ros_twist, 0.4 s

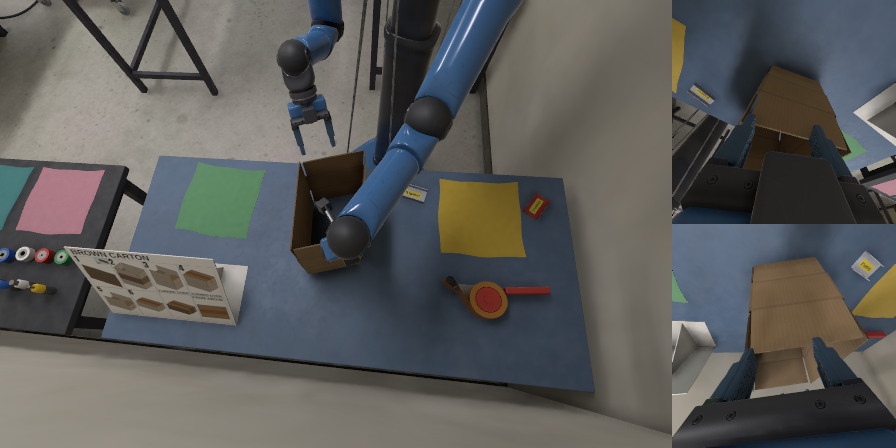R 407 -89 305, 41 36 -84, -64 77 2, 74. L 645 93 308, -16 -15 -98, 70 -72 0, 74. Base. Camera 833 208 1067, -29 -19 -94, -41 91 -6

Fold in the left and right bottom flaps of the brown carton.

right_twist: {linear: {x: 0.000, y: 0.005, z: 0.013}, angular: {x: 0.14, y: 0.21, z: -0.47}}
right_gripper: {position: 0.072}
left_twist: {linear: {x: 0.005, y: -0.011, z: 0.005}, angular: {x: 0.07, y: -0.03, z: 0.58}}
left_gripper: {position: 0.071}
cmd_vel: {linear: {x: 0.000, y: 0.000}, angular: {z: 0.000}}
